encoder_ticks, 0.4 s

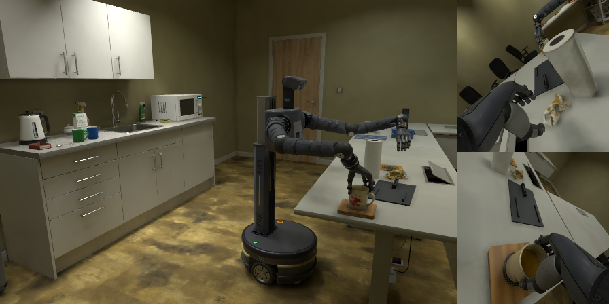R joints 75 60 -66 53 110 -77 -65, 601 -472 847, 0 0 -100, 58 81 0, 74, tips 15 6 125, 22 95 125, 4 95 125, -13 89 122, -28 89 109. L joints 73 28 -34 44 93 -92 -68, 677 235 914, 6 -24 -97, -21 95 -24, 55, tips 15 -12 125, 21 -82 126, 4 -82 126, -12 -83 122, -28 -85 109. Torso joints 565. Base. Camera 884 -1873 1320, -56 80 -22, 82 57 -2
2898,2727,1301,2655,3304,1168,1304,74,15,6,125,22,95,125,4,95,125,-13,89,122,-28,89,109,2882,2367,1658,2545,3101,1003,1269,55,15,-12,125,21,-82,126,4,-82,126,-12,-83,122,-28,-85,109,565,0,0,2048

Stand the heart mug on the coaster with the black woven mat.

2897,2726,1301,2654,3304,1168,1304,82,16,1,125,22,100,125,4,100,126,-13,95,122,-28,94,108,2882,2368,1659,2546,3101,1003,1269,96,15,13,123,21,-105,124,4,-106,125,-13,-106,121,-28,-103,103,565,0,0,2048
